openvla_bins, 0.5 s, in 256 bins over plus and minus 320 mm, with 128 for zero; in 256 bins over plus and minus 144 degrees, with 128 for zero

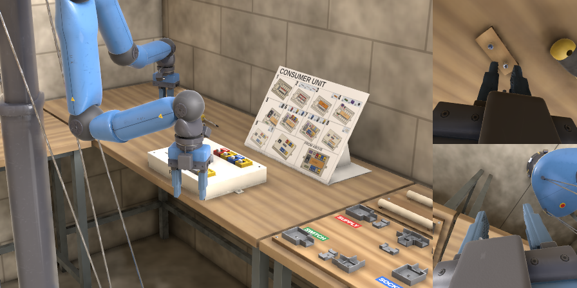R -65 119 1700, 0 94 35, -97 -8 23, 54. L -195 -159 2706, 0 94 35, 92 14 -37, 21. Base. Camera 850, 0 -94 -35

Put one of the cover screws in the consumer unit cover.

128 128 128 128 128 128 146 128 135 131 128 128 128 58 128 128 128
